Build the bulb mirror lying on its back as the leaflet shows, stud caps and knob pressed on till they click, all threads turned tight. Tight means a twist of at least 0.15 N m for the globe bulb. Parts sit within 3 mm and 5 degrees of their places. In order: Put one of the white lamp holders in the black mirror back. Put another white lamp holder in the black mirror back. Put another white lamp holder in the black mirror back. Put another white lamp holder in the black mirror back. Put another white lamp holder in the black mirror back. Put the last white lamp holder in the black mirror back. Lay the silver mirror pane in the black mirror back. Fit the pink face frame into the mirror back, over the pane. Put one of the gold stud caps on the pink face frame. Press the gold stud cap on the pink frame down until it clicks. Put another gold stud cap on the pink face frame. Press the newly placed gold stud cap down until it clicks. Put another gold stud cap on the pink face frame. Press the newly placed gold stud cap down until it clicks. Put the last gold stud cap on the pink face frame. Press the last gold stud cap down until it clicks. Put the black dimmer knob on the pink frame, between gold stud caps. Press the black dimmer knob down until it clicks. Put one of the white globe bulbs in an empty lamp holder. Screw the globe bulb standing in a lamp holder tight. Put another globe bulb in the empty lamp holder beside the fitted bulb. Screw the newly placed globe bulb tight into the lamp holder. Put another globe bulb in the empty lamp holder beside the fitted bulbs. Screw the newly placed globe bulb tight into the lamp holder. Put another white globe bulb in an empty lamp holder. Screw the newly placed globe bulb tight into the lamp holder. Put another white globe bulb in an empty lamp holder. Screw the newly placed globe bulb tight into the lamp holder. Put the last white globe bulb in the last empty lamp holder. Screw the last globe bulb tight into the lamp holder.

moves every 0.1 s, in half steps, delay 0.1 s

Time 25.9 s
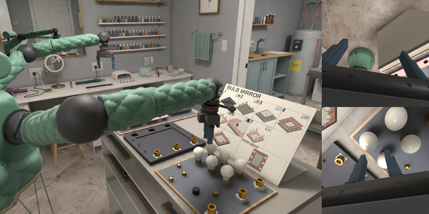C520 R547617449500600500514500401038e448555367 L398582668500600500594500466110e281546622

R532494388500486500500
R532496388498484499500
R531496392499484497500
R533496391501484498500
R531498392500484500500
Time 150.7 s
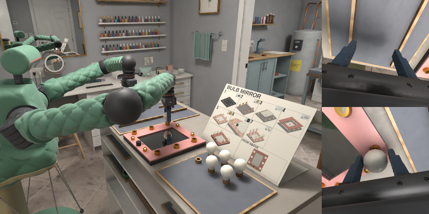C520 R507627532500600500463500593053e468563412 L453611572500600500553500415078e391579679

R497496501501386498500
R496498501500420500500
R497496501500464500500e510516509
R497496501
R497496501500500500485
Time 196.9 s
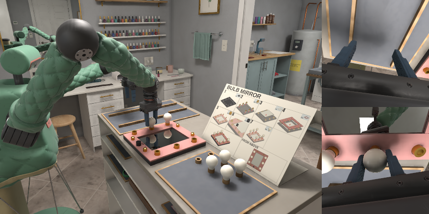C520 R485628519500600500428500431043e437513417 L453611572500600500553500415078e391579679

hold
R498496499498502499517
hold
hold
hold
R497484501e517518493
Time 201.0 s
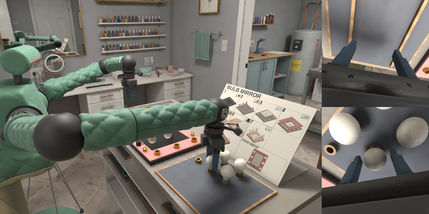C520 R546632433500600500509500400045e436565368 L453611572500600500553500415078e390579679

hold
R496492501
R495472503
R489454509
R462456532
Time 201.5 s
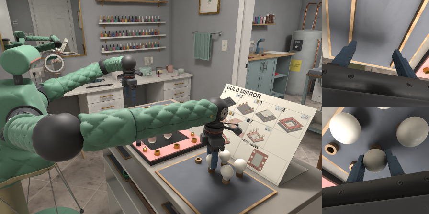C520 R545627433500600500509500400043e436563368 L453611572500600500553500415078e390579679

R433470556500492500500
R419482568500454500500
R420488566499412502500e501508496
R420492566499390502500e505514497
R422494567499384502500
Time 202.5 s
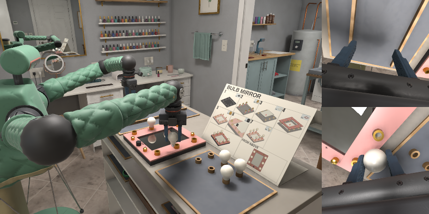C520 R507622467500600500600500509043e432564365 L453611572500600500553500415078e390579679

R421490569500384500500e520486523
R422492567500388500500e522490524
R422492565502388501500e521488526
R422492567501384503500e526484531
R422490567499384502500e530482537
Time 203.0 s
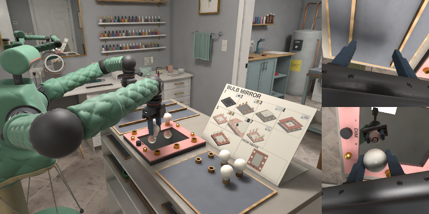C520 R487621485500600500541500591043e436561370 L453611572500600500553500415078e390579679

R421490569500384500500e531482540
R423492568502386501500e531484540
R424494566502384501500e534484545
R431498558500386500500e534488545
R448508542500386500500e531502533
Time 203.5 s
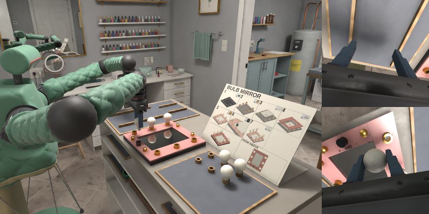C520 R468620503501600500441501580043e443556379 L453611572500600500553500415078e391579679

R469516526499396502500e528514524
R484512512501430503500
hold
hold
R497496501
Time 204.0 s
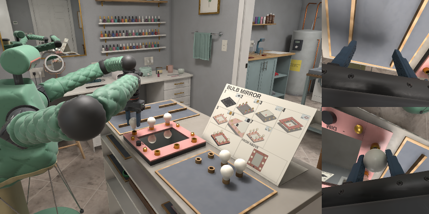C520 R464622506499600500409499542043e446558381 L453611572500600500553500415078e391579679

R497498501
R499504502
R499508502
R499510502
R498508499
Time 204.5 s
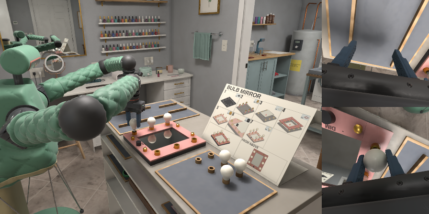C520 R464624506499600500409499542043e447559382 L453611572500600500553500415078e391579679

R498506499
R497502501
hold
R497498501
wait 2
R497498501501546498500
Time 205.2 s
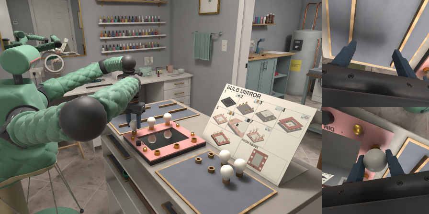C520 R464625506500600500409500542043e447559382 L453611572500600500553500415078e391579679

R497498501501592498500e499486508
R496498501500614500500
R496498499500614500500e498482512
R496498499500616500500
R496498501500614500500e498480512
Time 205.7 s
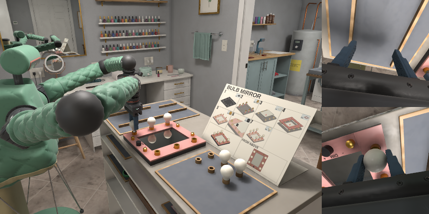C520 R464626506500600501471499596043e444554382 L453611572500600500553500415078e391579679

R496498501497616501500
R498498499497616501500e499476516
R496498499500614500500
R496498499500614500500
R496498501498616499500e496468518
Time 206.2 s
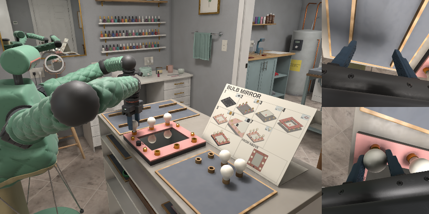C520 R464626506500600501568499573043e441547383 L453611572500600500553500415078e391579679

R496498501497616501500
R496498501499616502500
R496498501500616500500e493466521
R496498501498614499500
R496498501499616502500
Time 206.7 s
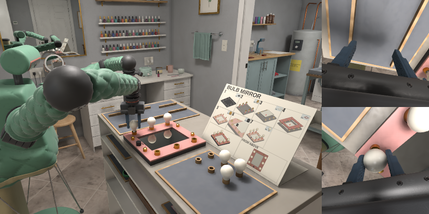C520 R464626506501600500597499478043e437537387 L453611572500600500553500415078e391579679

R497498501500614500500e489460526
R497498501500614500500
R497498501500614500500
R497498501500616500500e484452535
R497498501500616500500
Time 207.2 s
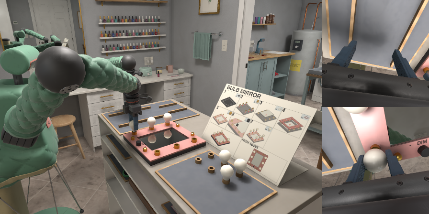C520 R464626506500600500529500404043e431525392 L453611572500600500553500415078e391579679

R497498501500614500500
R497498501500614500500
R497498501498606499500
R497498501498566499500
R497498501500526500500
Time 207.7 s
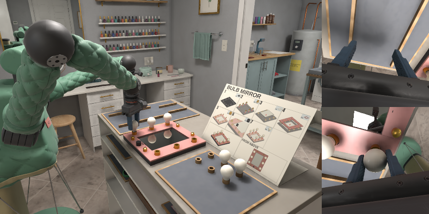C520 R464626506500600500436500423043e423511402 L453611572500600500553500415078e391579679

hold
hold
R497498501498498499510
hold
hold
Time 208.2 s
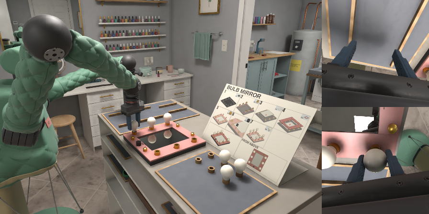C520 R464626506500600500432500426051e423510403 L453611572500600500553500415078e391579679

hold
R498496499501492498500
R498496499501454498500
R496496501500412500500
R498498499499390502500
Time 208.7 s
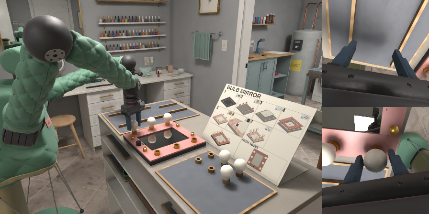C520 R464626506500600500450500413053e426516398 L453611572500600500553500415078e391579679

R498498499500384500500
R497498501500386500500e545566472
R496498501500384500500
R497498501500384500500
R497496501500386500500
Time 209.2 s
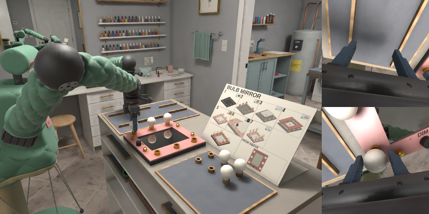C520 R464626506500600500551500414053e435531389 L453611572500600500553500415078e391579679

R497496501500388500500
R497498501500386500500e530546493
R497498501500384500500
R497498501500386500500
R497498501500386500500e525538495
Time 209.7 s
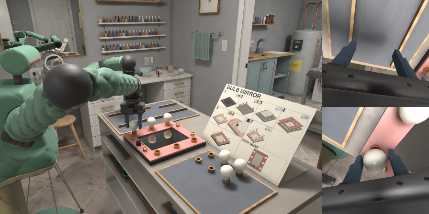C520 R464626506500600500600500500053e439542386 L453611572500600500553500415078e391579679

R496496501500384500500
R497496501501384498500
R497496501501384498500e521532500
R497498501500386500500
R497498501500386500500e520532502
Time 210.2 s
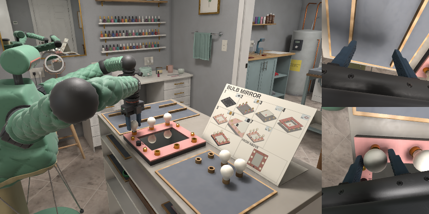C520 R464626506500600500550500587053e443550383 L453611572500600500553500415078e391579679

R497498501500386500500
R496498501500386500500e516528501
R496496501500386500500
R497496501500386500500e516528501
R497496501501388498500
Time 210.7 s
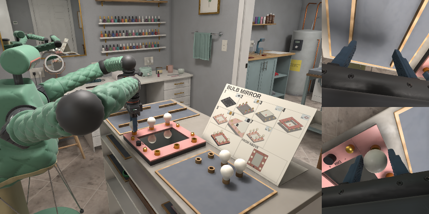C520 R464626506500600500450500587053e446557382 L453611572500600500553500415078e391579679

R497498501500392500500
R497498501500430500500
R497498501500474500500
Re509510505
R497496501500500500485
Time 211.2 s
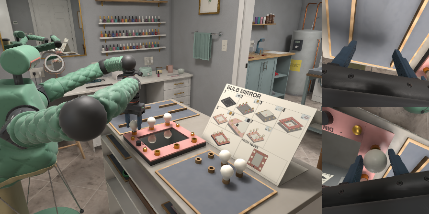C520 R464626506500600500409500541053e447559382 L453611572500600500553500415078e391579679

hold
hold
hold
R498498499501508498500
R498498499501548498500
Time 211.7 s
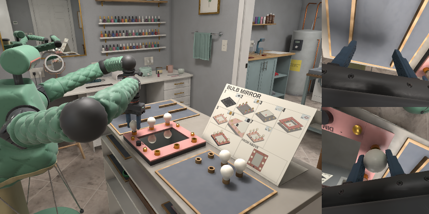C520 R464626506500600500409500542043e447560382 L453611572500600500553500415078e391579679

R497498501500590500500e501486509
R497498501498610499500
R497498501498612499500e500480513
R497498501500614500500
R498498499500616500500
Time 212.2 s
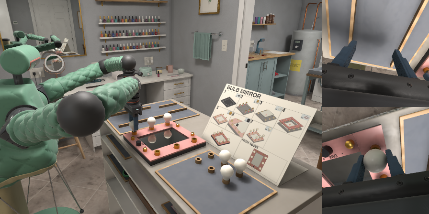C520 R464626506500600500471500596043e445554382 L453611572500600500553500415078e391579679

R496498499498614499500e498476512
R496498501498616499500
R497498501498616499500e499474516
R497498501500612500500
R497498501500612500500
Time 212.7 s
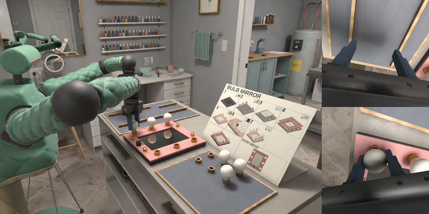C520 R464626506500600500568500573043e442547384 L453611572500600500553500415078e391579679

R496498501500616500500e494470517
R496498501500614500500
R497498501500616500500e494468519
R497498501499614502500
R497498501499618502500e493466523
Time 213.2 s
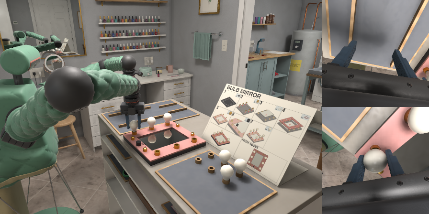C520 R464626506500600500597500478043e438538387 L453611572500600500553500415078e391579679

R496498501500614500500
R496498501500616500500
R496498501500616500500e488456530
R497498501500616500500
R497498501500616500500
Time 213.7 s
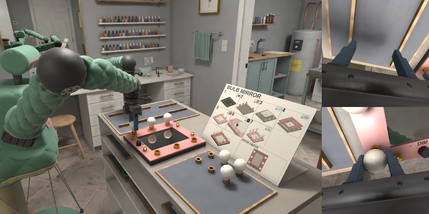C520 R464627506500600500529500404043e432526392 L453611572500600500553500415078e391579679

R497498501500614500500
R497498501500616500500
R497498501500606500510e480452542
R498498499501568498500
R498496499
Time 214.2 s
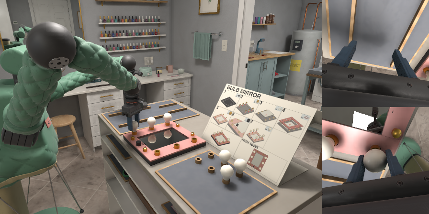C520 R464627506500600500436500423053e425513401 L453611572500600500553500415078e391579679

hold
R497498501500500500500
R497498501
hold
hold
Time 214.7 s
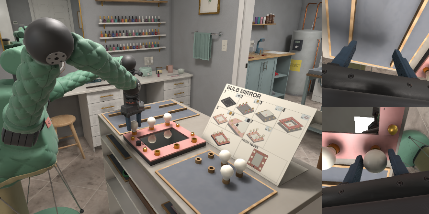C520 R464627506500600500432500426053e425513401 L453611572500600500553500415078e391579679

hold
R496496501500454500500
R496496501500406500500
R498498499500388500500
R498498499500386500500
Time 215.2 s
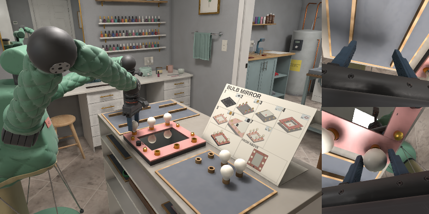C520 R464627506500600500479500402053e429521395 L453611572500600500553500415078e391579679

R497498501500384500500
R497496503500384500500
R497496503500386500500e536552486
R497498501500384500500
R498498499500386500500
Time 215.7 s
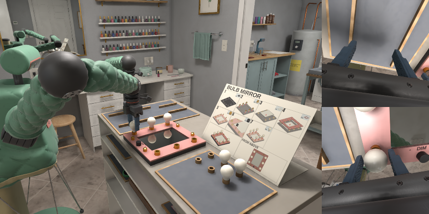C520 R464627506499600500574501433053e436535388 L453611572500600500553500415078e391579679

R498496499501386498500e525542493
R497496501501388498500
R496498501498386499500e528540498
R497498501498384499500
R497498501500384500500
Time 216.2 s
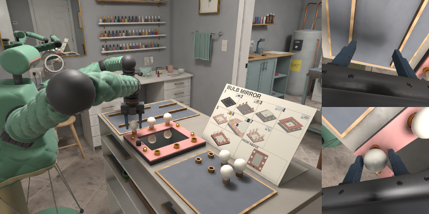C520 R464627506500600500595500531053e441545385 L453611572500600500553500415078e391579679

R497498501500384500500e520534498
R496496501500384500500
R497498501500388500500
R497496501500386500500e519530500
R497498501500386500500
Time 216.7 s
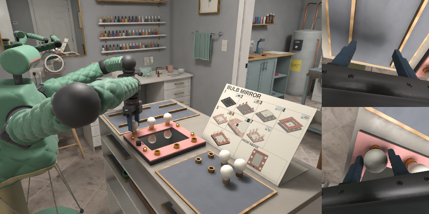C520 R464627506500600500521500598053e444552383 L453611572500600500553500415078e391579679

R497498501500384500500
R497496501500386500500e516526503
R497496501500384500500
R497498501500388500500e516528501
R497498501500392500500
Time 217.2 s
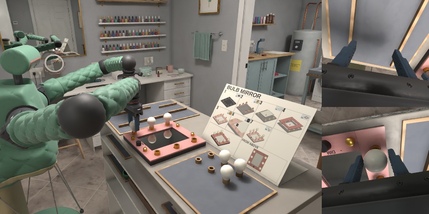C520 R464627506500600500426500567053e447558382 L453611572500600500553500415078e391579679

R497498501500432500500
hold
R496496501500496500500
R496496501500500500485
hold
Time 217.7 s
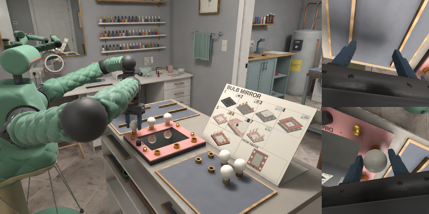C520 R464627506500600500409500541048e447560382 L453611572500600500553500415078e391579679

hold
hold
R497496501501508498500
R497496501501546498500e504498506
R497498501500590500500
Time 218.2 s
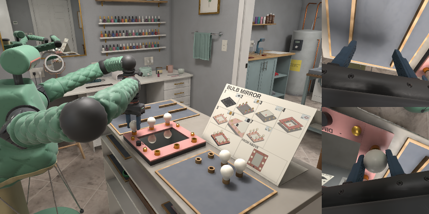C520 R464627506500600500415500553043e447559382 L453611572500600500553500415078e391579679

R498498499500610500500
R498498499498612499500e499480510
R498498499498612499500
R497496501498616499500e499478515
R497496501498616499500
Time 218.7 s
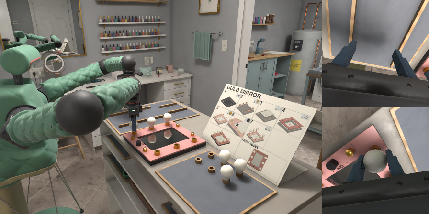C520 R464627506500600501501499600043e445554382 L453611572500600500553500415078e391579679

R498496499498616499500e498474514
R498496499498614499500
R496498499498614499500e497474516
R496498501500616500500
R496496501500616500500e496472518
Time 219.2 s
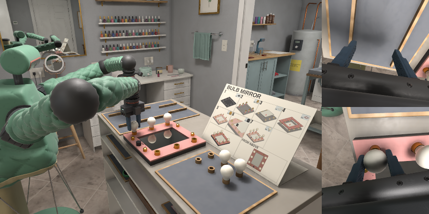C520 R464627506501600501588499548043e441546384 L453611572500600500553500415078e391579679

R497496501499614502500
R497498501499614502500
R496496501499616502500e493466521
R496496501500616500500
R496498501500614500500
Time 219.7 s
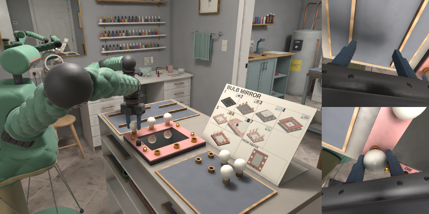C520 R464627506500600500586500449043e438537387 L453611572500600500553500415078e391579679

R496498501500616500500e489462526
R496498501500614500500
R497498501502616501500
R497498501502616501500
R497498501500616500500e483450539
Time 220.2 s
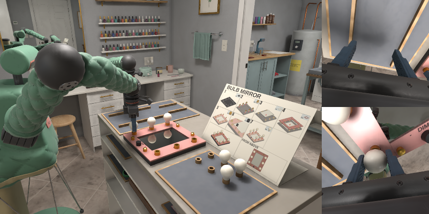C520 R464627506500600500498500400043e431524393 L453611572500600500553500415078e391579679

R497498501500614500500
R497496501500606500510
R497496501500570500500
hold
R498496499501504498500
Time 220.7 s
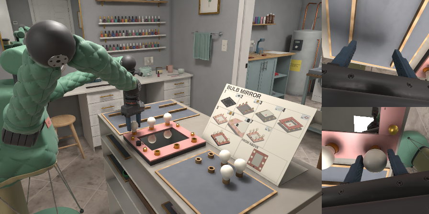C520 R464627506499600500433500426053e426514400 L453611572500600500553500415078e391579679

hold
hold
hold
hold
R497498501500454500500
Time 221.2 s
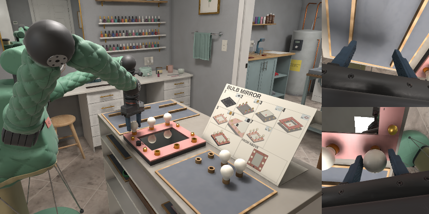C520 R464627506500600500433500426053e425514400 L453611572500600500553500415078e391579679

R497498501500408500500
R498498499500388500500
R498498499500386500500
R497498501498386499500e542558482
R497496503498386499500
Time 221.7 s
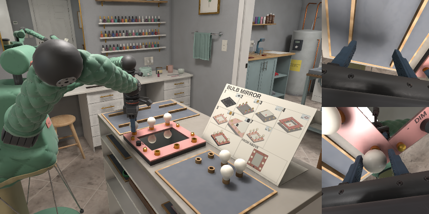C520 R464627506500600500521500402053e433528391 L453611572500600500553500415078e391579679

R497496503500386500500
R496498501500386500500
R496498499500386500500e530548491
R498496499500386500500
R497498501500386500500
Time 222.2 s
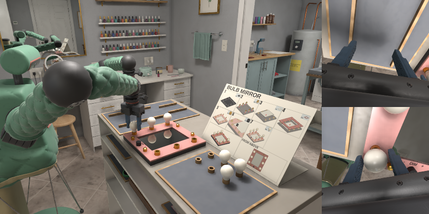C520 R464627506500600500595500469053e439540386 L453611572500600500553500415078e391579679

R497498501500386500500e523538499
R497496503500384500500
R497498501500386500500e521536499
R497498501500384500500
R498498499500386500500e520532498
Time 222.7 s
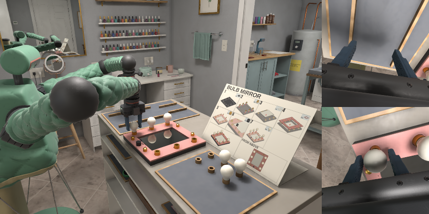C520 R464627506500600500575500567053e443549384 L453611572500600500553500415078e391579679

R497496501501384498500
R496498501501386498500e518528504
R496496501500386500500
R497496501500386500500e518528504
R497496501500386500500
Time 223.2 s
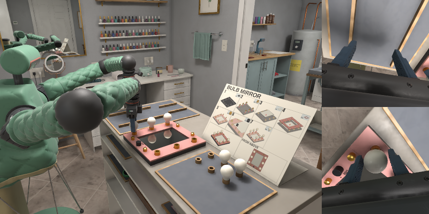C520 R464627506500600500479500598053e445555382 L453611572500600500553500415078e391579679

R497498501500392500500e516526503
R497498501500430500500
hold
R497496501501496498500
R497496501501500498485
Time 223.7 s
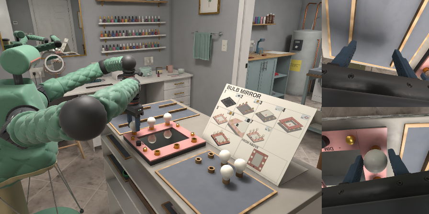C520 R464627506500600500434500575053e447558382 L453611572500600500553500415078e391579679

hold
hold
hold
R497496501500508500500
R497498501500546500495
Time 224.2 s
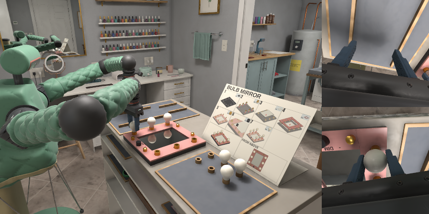C520 R464627506500600500435500576043e446558382 L453611572500600500553500415078e391579679

R497498501500588500500e501484511
R497498501500610500500
R497498501500616500500e498480512
R497498501500616500500
R497498501500616500500e498480512
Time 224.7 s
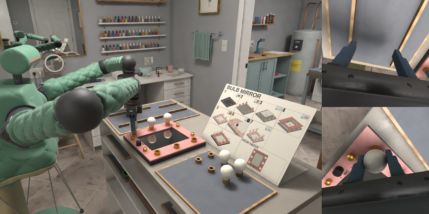C520 R464627506500600500522500597043e444552383 L453611572500600500553500415078e391579679

R497498501500614500500
R497498501500614500500e498476514
R497498501500616500500
R497498501500616500500e495472515
R497498501500614500500
